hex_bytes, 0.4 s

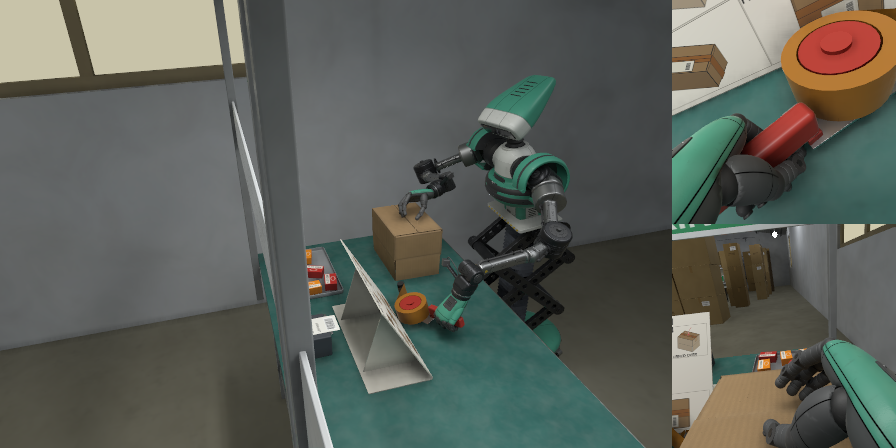R 250 804 1652, -33 62 -71, -93 -33 14, 34, tips 15 23 124, 21 71 126, 4 71 125, -12 72 121, -29 73 109. L 320 1005 1241, 25 93 28, 85 -35 40, 0, tips 42 -62 111, 20 -36 102, 5 -28 80, -8 -25 75, -19 -35 94. Base. Camera 1021, -2 45 89, 100 5 0

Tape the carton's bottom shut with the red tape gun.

800800800800800800A038008008008008008008008008008008008008008008008A68E15578667D183FFFF8047F080A7FC8057E38087ED7ED7F67F27FC81582C7A9800800800
